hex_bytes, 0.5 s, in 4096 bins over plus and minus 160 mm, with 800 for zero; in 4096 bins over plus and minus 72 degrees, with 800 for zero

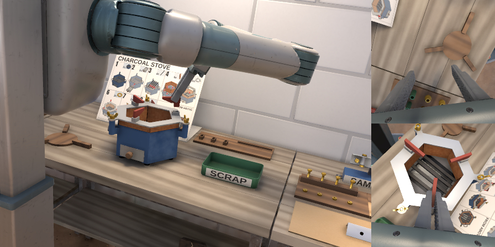R 3 374 1251, -43 90 0, -14 -7 99, 7. L -438 402 1362, 0 100 0, 14 0 -99, 82. Base. Camera 589, 4 35 94, 99 -11 0

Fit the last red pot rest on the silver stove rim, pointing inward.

7C87E38867C77D27E1FFE8008008008008008005CE800800800
